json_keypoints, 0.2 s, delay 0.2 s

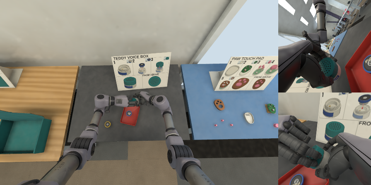R 474 45 83, -27 60 -75, 93 38 -4, 33, tips 16 13 124, 23 78 126, 5 45 63, -12 43 56, -28 40 51. L 457 73 105, 38 -59 -71, 26 81 -53, 51, tips 14 -13 124, 23 -80 125, 5 -79 125, -12 -42 56, -28 -39 51. Base. Camera 216 4 933, 36 3 -93, 8 -100 0
{"right": {"points": [507.0, -26.7, 173.7, 449.6, 34.9, 84.2, 499.0, 55.0, 82.3], "thumb": [15.9, 13.1, 124.4], "index": [23.3, 78.4, 125.6], "middle": [5.0, 44.7, 63.1], "ring": [-11.8, 42.8, 56.1], "little": [-27.7, 40.1, 50.6]}, "left": {"points": [412.0, 143.5, 190.4, 466.9, 101.6, 86.0, 448.0, 44.0, 123.6], "thumb": [14.4, -13.0, 124.4], "index": [23.5, -79.7, 125.5], "middle": [5.0, -78.9, 125.4], "ring": [-11.7, -42.2, 55.9], "little": [-27.5, -39.2, 51.3]}, "base": [0.0, 0.0, 0.000]}

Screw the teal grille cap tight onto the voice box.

{"right": {"points": [524.1, -16.9, 174.2, 459.0, 35.5, 86.0, 492.3, 53.6, 80.4], "thumb": [20.0, 50.1, 114.4], "index": [20.4, 43.0, 113.8], "ring": [-11.6, 42.4, 56.1], "little": [-27.4, 39.7, 51.0]}, "left": {"points": [413.5, 143.7, 190.8, 481.6, 86.5, 105.4, 432.6, 58.7, 103.6], "thumb": [16.4, -30.7, 122.5], "index": [22.6, -70.0, 124.4], "middle": [5.0, -69.3, 123.3], "ring": [-11.6, -42.1, 55.9], "little": [-27.5, -39.9, 50.7]}}
